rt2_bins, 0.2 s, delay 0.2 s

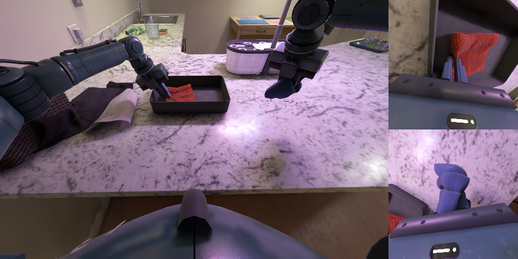R 516 -276 1051, 22 -23 -95, -69 -72 2, 18. L 641 115 945, 14 -40 -90, -1 -91 41, 7. Base. Head 0 46. Camera 110 0 1287, 70 0 -72, 0 -100 0

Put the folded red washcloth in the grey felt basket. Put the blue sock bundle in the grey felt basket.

0 128 128 128 128 128 128 221 128 128 130 128 128 128 201 128 128 128 128 128
